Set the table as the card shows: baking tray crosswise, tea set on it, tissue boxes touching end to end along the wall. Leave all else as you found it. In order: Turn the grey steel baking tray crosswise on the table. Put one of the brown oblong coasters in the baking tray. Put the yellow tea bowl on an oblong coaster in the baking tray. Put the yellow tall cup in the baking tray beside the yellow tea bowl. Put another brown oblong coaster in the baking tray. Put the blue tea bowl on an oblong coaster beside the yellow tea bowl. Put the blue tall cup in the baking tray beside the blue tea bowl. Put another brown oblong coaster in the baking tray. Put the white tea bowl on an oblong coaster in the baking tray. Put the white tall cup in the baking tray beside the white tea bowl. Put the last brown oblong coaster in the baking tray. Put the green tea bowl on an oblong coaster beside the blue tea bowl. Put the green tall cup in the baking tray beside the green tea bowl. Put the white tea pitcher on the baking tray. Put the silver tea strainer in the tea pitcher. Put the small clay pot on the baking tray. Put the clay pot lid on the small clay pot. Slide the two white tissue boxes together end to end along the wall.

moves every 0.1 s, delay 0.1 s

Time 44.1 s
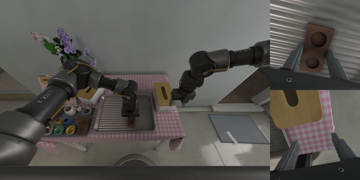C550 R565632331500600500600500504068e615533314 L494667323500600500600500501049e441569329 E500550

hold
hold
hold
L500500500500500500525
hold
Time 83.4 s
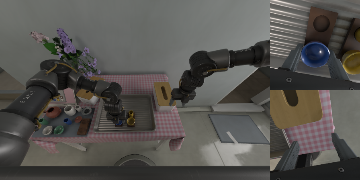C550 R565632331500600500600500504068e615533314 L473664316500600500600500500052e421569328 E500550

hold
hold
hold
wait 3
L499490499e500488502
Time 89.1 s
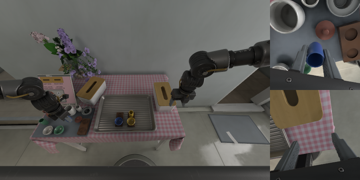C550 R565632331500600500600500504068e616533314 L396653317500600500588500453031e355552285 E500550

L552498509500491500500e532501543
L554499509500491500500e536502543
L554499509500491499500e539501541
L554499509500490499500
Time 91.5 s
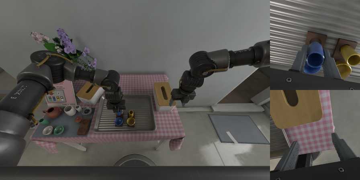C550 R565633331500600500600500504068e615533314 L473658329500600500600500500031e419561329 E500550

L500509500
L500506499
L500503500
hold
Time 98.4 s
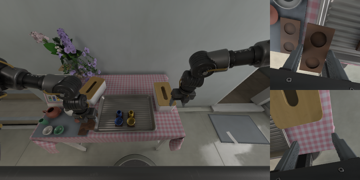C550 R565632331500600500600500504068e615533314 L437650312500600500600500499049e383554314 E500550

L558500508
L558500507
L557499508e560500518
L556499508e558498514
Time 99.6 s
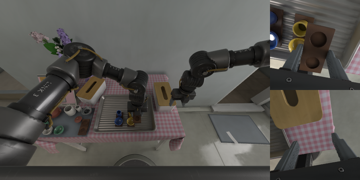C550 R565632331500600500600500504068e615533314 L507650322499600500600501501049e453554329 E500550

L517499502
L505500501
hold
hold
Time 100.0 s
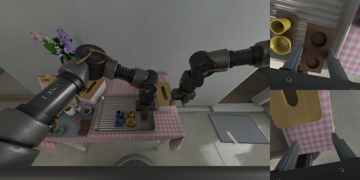C550 R565632331500600500600500504068e615533314 L516650323500600500600500501049e461554327 E500550

hold
L500505500
L500512500
L500520499
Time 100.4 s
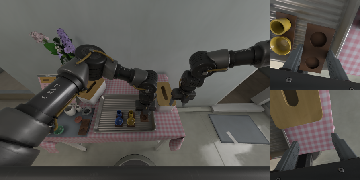C550 R565632331500600500600500504068e615533314 L515650324500600500600500501049e461555327 E500550

L499526500
L499528500
L499526500
L500521500
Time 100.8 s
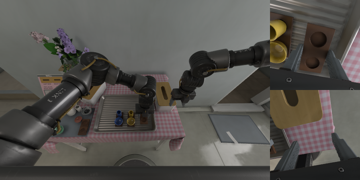C550 R565632331500600500600500504068e615533314 L515660323500600500600500501049e462562326 E500550

L500515500
L500509500
L500506499
hold
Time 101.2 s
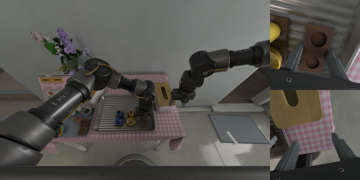C550 R565632331500600500600500504068e615533314 L515667323500600500600500501049e463567325 E500550

hold
hold
L500500500500500500525
hold
L500500500
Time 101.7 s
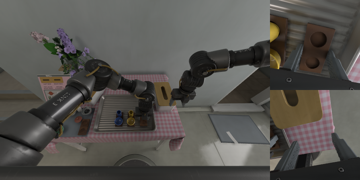C550 R565632331500600500600500504068e615533314 L515668323500600500600500501049e463568325 E500550

hold
hold
hold
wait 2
L500490500
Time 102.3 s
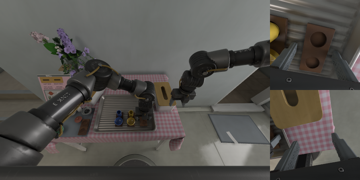C550 R565632331500600500600500504068e615533314 L515668323500600500600500501074e463568325 E500550

L499480500
L495470499
L489467498500499500500e488472506
L479469497500497500500e480474508
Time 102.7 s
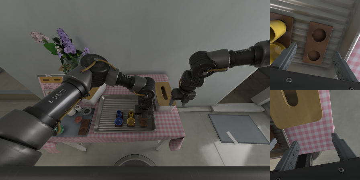C550 R565632331500600500600500504068e615533314 L514659323500600500600500501074e461563326 E500550

L469477496500495500500
L458487494499493500500
L450493494499491500500
L445499492499490501500
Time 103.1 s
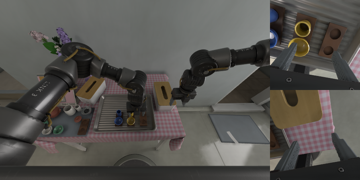C550 R565631331500600500600500504068e615532314 L500649321501600500600499509074e449553329 E500550

L444500491500491501500
L444500491500491500500
L444500492500491500500e445497494
L444500492500491500500e447496491
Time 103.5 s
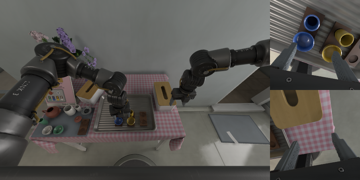C550 R565632331500600500600500504068e615532314 L478649318501600500597499523074e427554330 E500550

L444500492500491501500
L444501491499491500500
L445498492499491500500
L444499492500491500500
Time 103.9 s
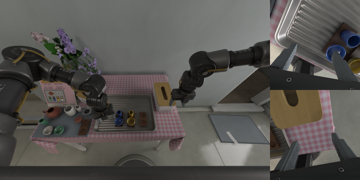C550 R565633331500600500600500504068e615533314 L455651315501600500594499535074e404554325 E500550

L445500492500491501500
L444500492500491501500e446496467
L444500492500491500500e446494461
L443499491500491500500
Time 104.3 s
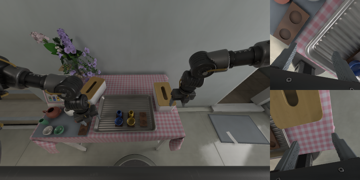C550 R565633331500600500600500504068e616533314 L432650312500600500588500547074e381553313 E500550

L444499491500491500500
L444500492500491501500
L445500492500491501500
L445500492500491500500
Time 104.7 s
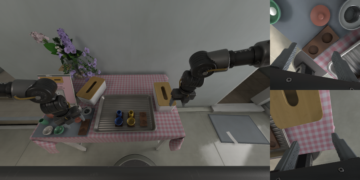C550 R565632331500600500600500504068e616533314 L409650308500600500582500558074e360552293 E500550

L445499492500491500500
L444499492500491500500e476499450
L444499492500491501500
L444500492500491501500
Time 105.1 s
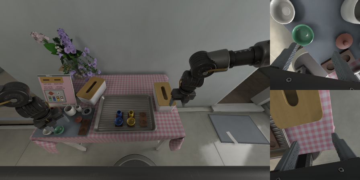C550 R565632331500600500600500504068e616533314 L386650305501600500574500568074e348552271 E500550

L447500492500491500500
L456500493500493500500
L468500495500495501500
L483500498500497501500
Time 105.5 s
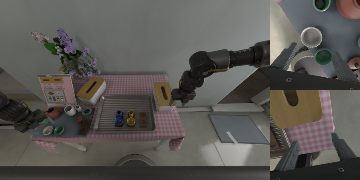C550 R565633331500600500600500504068e616533314 L366650302501600500566499575074e343554254 E500550

hold
hold
hold
hold
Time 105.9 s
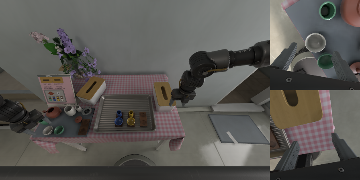C550 R565633331500600500600500504068e615533314 L363650301500600500564500577074e342554251 E500550

L500505500
L500512500
L500521500
L500526500
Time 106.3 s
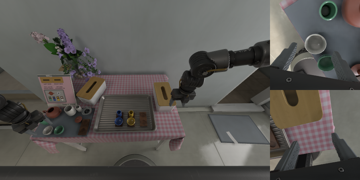C550 R565633331500600500600500504068e615533314 L363653302500600500564500577074e342554253 E500550

L501525500
L501521500
L500515500
L500510500
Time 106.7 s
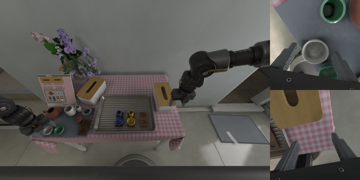C550 R565633331500600500600500504068e616533314 L364663302500600500564500577074e344556257 E500550

hold
hold
hold
L500500500500500500460
L500500500500500500460
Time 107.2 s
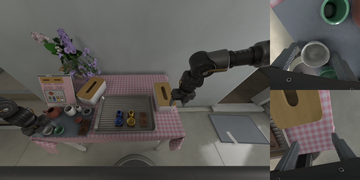C550 R565633331500600500600500504068e615533314 L364665302500600500564500577074e344557258 E500550

L500500500500500500460
L500500500500500500460
L500500500500500500490
L500500500500500500490
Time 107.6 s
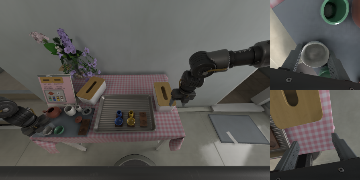C550 R565633331500600500600500504068e615533314 L363665302500600500564500577052e344557258 E500550

L500500500500500500490
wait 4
L501491500
L502481500
L508471500
L516469501500502500500
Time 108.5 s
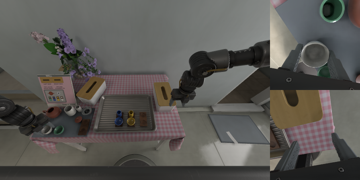C550 R565633331500600500600500504068e616533314 L364660302500600500564500577052e343556256 E500550

L528475503500504500500
L540484504499506500500
L550493506499507500500
L556498506499508500500
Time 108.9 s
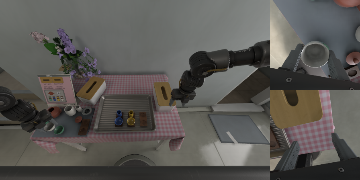C550 R565633331500600500600500504068e616533314 L377651303500600500569500573052e344554259 E500550

L560500506500508500500e519499552
L560500505500508499500e524498554
L559500505500508499500e531499556
L560501506500508499500
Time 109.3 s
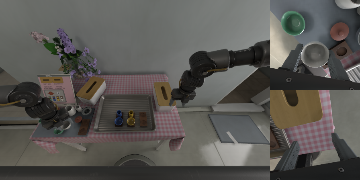C550 R565632331500600500600500504068e615533314 L401651305500600500576500565052e351554278 E500550

L560501506500508500500
L559501506500508500500
L559500506500508500500
L560500505500508499500e556503547
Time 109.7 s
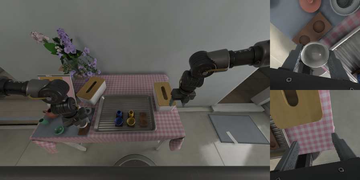C550 R565632331500600500600500504068e615533314 L425651308500600500583500555052e368555302 E500550

L559500505500507499500e560501542
L558501506500507500500
L559501506500508500500
L559500506500508500500
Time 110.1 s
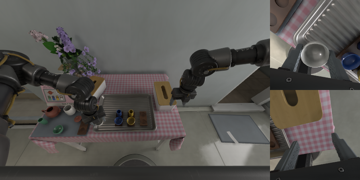C550 R565631331500600500600500504068e616532314 L449650310500600500589500546052e393555320 E500550

L559501505500508500500
L559500505500508499500
L559500505500508499500e562493510
L559500506500508499500e563486507
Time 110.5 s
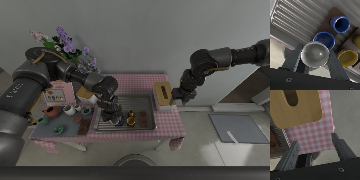C550 R565631331500600500600500504068e616532314 L473650312500600500593500536052e418557329 E500550

L559500507501508500500e562491503
L559502505500508500500e557499498
L559500506500507500500
L556500506501507499500
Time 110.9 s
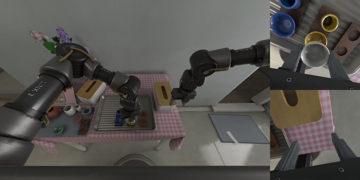C550 R565632331500600500600500504068e615533314 L497652315499600499597501525052e443555330 E500550

L546501504501506499500
L534500503501505499500
L518500502
hold
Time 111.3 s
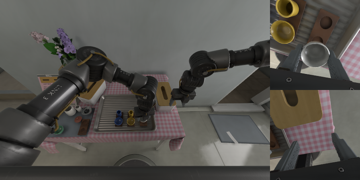C550 R565632331500600500600500504068e615533314 L515652316500600500598500517052e461556327 E500550

L500499500
hold
hold
L500505500
